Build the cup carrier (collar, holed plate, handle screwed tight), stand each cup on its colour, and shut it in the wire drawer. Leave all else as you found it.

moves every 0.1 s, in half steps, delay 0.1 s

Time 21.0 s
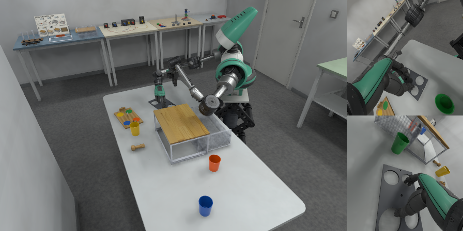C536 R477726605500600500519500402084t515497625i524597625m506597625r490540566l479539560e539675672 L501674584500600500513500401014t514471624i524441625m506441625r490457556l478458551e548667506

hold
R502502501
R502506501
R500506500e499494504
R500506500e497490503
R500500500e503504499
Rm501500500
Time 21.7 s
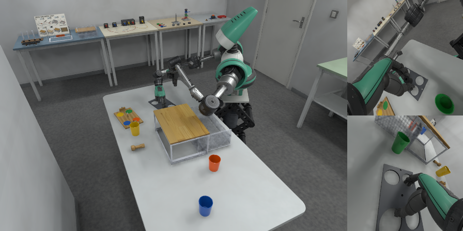C536 R478727605500600500520500402085t515497625i524597625m506597625r490540566l479539560e539675673 L501674584500600500513500401014t514471624i524441625m506441625r490457556l478458551e548667506

R500500500
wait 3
Rt500502500i500497500m500496500
Rt500504500i500495500m500495500
Rm500495500
Rt500503500i500495500m500495500
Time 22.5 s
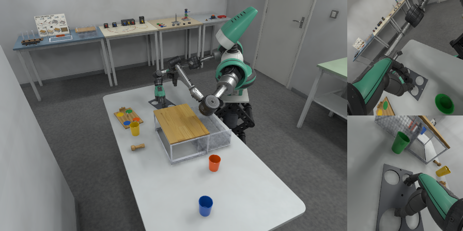C536 R477727605500600500519500402077t515500625i524592625m507593625r490540566l479539560e539675672 L501674584500600500513500401014t514471624i524441625m506441625r490457556l478458551e548668506

Rt500504500i500495500m500495500
Ri500495500m500495500
Rt500504500i500495500m499500500
Rt500499500i500495500
Ri500495500
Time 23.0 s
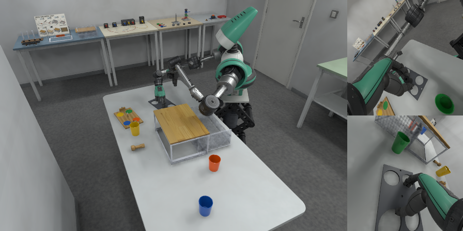C536 R478727605500600500520500402070t515502624i524585625m506590625r490540566l479539560e539675672 L501674584500600500513500401014t514471624i524441625m506441625r490457556l478458551e548668506

Ri500495500
Ri500495500
Ri500495500
Ri500495500
Ri500495500
Rt501509501i500497500m500496500
Rt501524500i499491499m500489499r500500497l500500498
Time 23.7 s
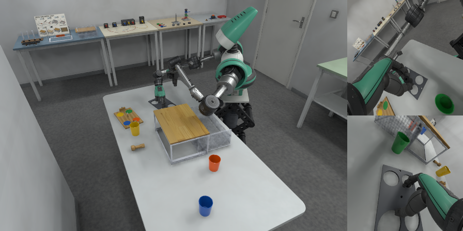C536 R478727605501600500519500402067t514501625i524579626m506589625r490540566l479539560e539675672 L501674584500600500513500401014t514471624i524441625m506441625r490457556l478458551e548668506

Rt502536497i498485497m500484498l501500497
Rt503535496i498483497m500485498r500500497
Rt503531496m500485498r500500497l501501497
Rr500500497
Rt504524496m499487498r500500497l500500498
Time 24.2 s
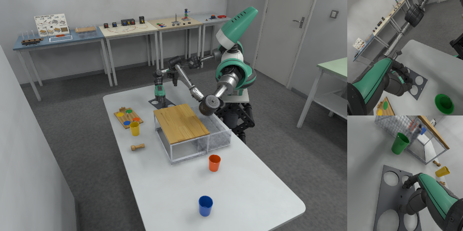C536 R478726605500600500520500402052t513512625i523574625m507584625r490540561l479540555e539675672 L502674584500600500513500401014t514471624i524441625m506441625r490457556l478458551e548667506

Rt504526495i499487497m499487497r500500497l500500498
hold
Rt504528495i499486497m499486497r500501498l500501498
Rt504530495i499485497m499485497r500501498 Le509478488
Le513460483
Rt504530494r500501499l500501499 Le515458482
Le511464489
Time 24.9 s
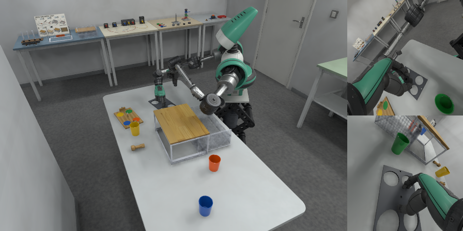C536 R478726605500600500520500402052t513511625i523574625m507584625r490541557l479540552e539675672 L502674584500600500513500401014t514471624i524441625m506441625r490457556l478458551e550661503

Le510466491
Rr499501499l500501499 Le509468493
Le509472493
Le508472495
Le508474495
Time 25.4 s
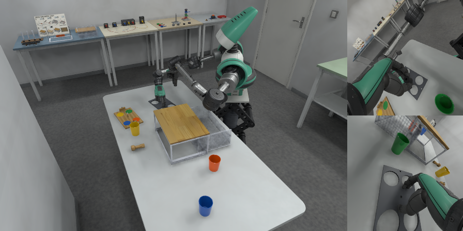C536 R478726605500600500520499402052t513512625i523574625m507584625r490542556l478542551e539675672 L501674584500600500513500401014t514471624i524441625m506441625r490457556l478458551e553653501

hold
hold
hold
R499492502 L472512494500490500500
R502476507e495484519 L445524488500478500500
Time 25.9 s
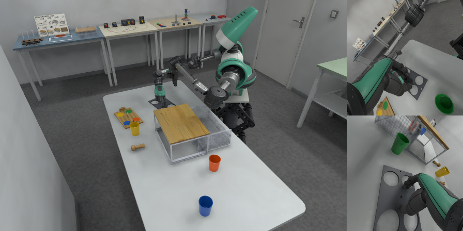C536 R478726605500600500520500402052t513512625i523574625m507584625r490542556l478542551e539675673 L501674584499600500513500401014t514471624i524441625m506441625r490457556l478458551e553652501

R503460525e495482541 L422534481500470500500
R509456550e500488562 L410536479500464500500t502490497i498507497
R514454576 L403540478500462500500t503488497i498508497m500504499
R516454594 L403542480499460502500t503487496m500505498e471504519
R518456601 L402540478499460502500i499509497
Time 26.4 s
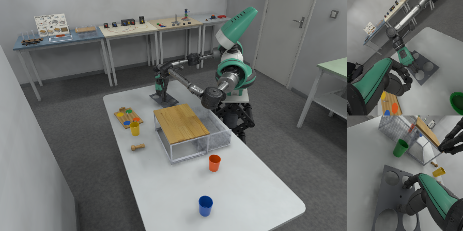C536 R480716617500600500519500402052t515512625i523574625m507583625r490542556l478542551e540672690 L479684578501600500542500409014t515470624i523441625m506442625r490457556l478458551e548654505

R518456601 L402538476499460502500t502487497
R518458601 L402542476499460502500t501487497m500503499
R517458596 L402542478499460502500
R514462587 L400540477499460502500
R513468573 L400540477499460502500
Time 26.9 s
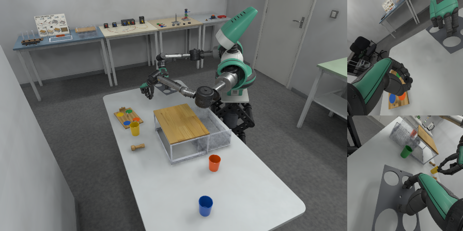C536 R485704645500600500519500402052t515512625i523574625m506583625r490542556l478542551e547671709 L450696571501600500574499433014t515470624i524441625m506442625r490457556l478458551e538657513

R510476557 L402542478499460502500e458508548
R506482541 L402542476499462502500e455506556
R503488520 L404538477501462503500e455504562
R502496507 L410536479501464503500
L427528483499470504500
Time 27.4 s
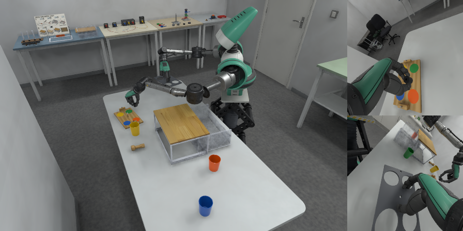C536 R486700655500600500519500402052t515512625i523574625m506583625r490542556l478542551e550669714 L425707565501600501593499462014t515470624i524441625m506442625r490457556l478458551e526659529

L447520488497478503500
L472508496499488502500
L490500498
Lt502490497i498508497
Lt502492498i498507498m500503499
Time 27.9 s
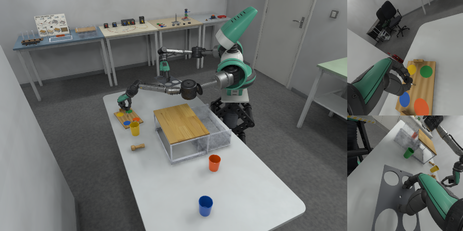C536 R486700655501600500519500402052t515512625i523574625m506583625r490542556l478542551e550669714 L418709563500600500596500472014t515470624i524441625m506441625r490457556l478458551e522659537

hold
hold
hold
L504502495
L509504488499500502500
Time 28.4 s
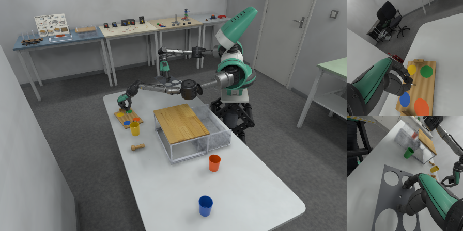C536 R486700655501600500519500402052t515512625i523574625m506583625r490542556l478542551e550669714 L418709563500600500596500472014t515471624i524441625m506442625r490457556l478458551e522660536

L506504489
hold
hold
hold
hold
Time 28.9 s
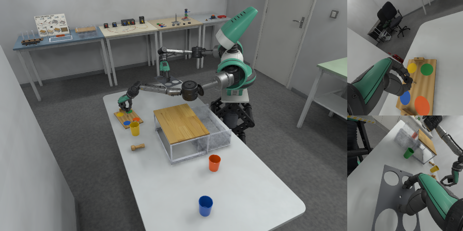C536 R486700655501600500519500402052t515512625i523574625m506583625r490542556l478542551e550669714 L418710562499600500596501472014t515471624i524441625m506442625r490457556l478458551e523660534

hold
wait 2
Lt500491498
L500498500501500498500
L499500497
L501502498
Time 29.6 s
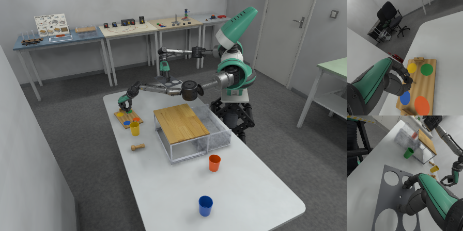C536 R486700655501600500519500402052t515512625i523574625m506583625r490542556l478542551e550669714 L418710562500600500596500472014t514471624i523441625m506442625r490457556l478458551e523660535

L500508500
L500510500
L502510501
L503508499
L501508498
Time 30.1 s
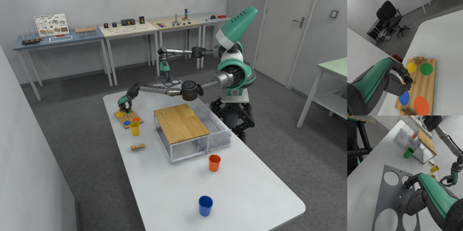C536 R486700655501600500519500402052t515512625i523574625m506583625r490542556l478542551e550669714 L418713561500600500596500472014t514471624i523441625m506442625r490457556l478458551e523661535

L500510500
L500510500
L500508500
L500508500
L502508501
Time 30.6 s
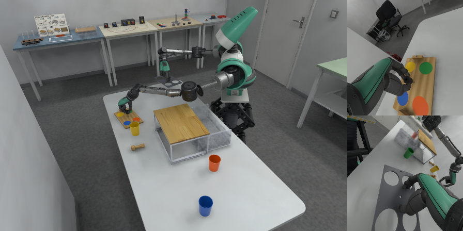C536 R486700655501600500519500402052t515512625i523574625m506583625r490542556l478542551e550669714 L418715561500600500596500472014t514471624i523441625m506442625r490457556l478458551e523662536

L502508501
L500508500
L500510500
L500510500
L502510501
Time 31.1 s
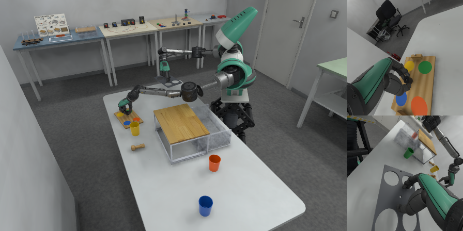C536 R486700655501600500519500402052t515512625i523574625m506583625r490542556l478542551e550669714 L418718561500600500596500472014t514471624i523441625m506442625r490457556l478458551e523663536

L502508501
L501508498
L500508500
L500508500
L500508500t502491498i499506498
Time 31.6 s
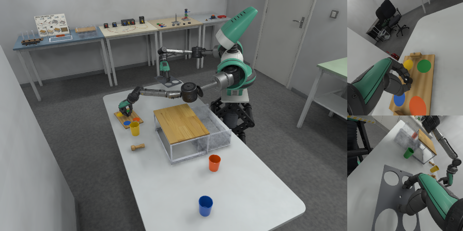C536 R486700655501600500519500402052t515512625i523574625m506583625r490542556l478542551e550669714 L418721561500600500596500472014t514471624i523441625m506442625r490457556l478458551e523664537

L502510501
L502510501
L500508500
L500508500
L502508501
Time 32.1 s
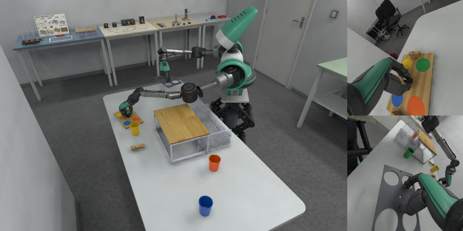C536 R486700655501600500519500402052t515512625i523574625m506583625r490542556l478542551e550669714 L418723562500600500596500472014t514471624i524441625m506442625r490457556l478458551e523665537

L500498500t502489497i498507497
L500498500t502488497m500503498
hold
hold
hold
